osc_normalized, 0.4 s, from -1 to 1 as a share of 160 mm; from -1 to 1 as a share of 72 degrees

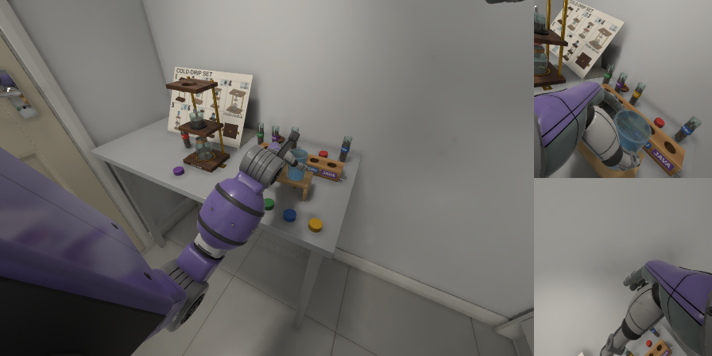R 443 92 484, 44 89 -14, 89 -43 15, 96, tips 15 -12 123, 21 106 124, 4 106 125, -13 107 122. L 610 326 117, 77 -26 -58, -32 -95 0, 54, tips 15 -6 124, 24 -75 125, 6 -75 125, -10 -40 66. Base. Camera 180 57 449, 58 52 -63, 66 -75 0

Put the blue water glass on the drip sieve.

[0.000, 0.000, 0.000, 0.000, 0.000, 0.000, -1.00, 0.000, 0.000, 0.000, 0.000, 0.000, 0.000, 0.000, 0.000, 0.000, 0.000, 0.000, 0.000, 0.000, -0.001, 0.036, 0.000, 0.000, 0.000, 0.23, 0.007, -0.074, -0.006, -0.003, 0.052, -0.002, 0.001, 0.051, -0.009, 0.000, 0.000, -0.027, 0.000, 0.000, 0.000]
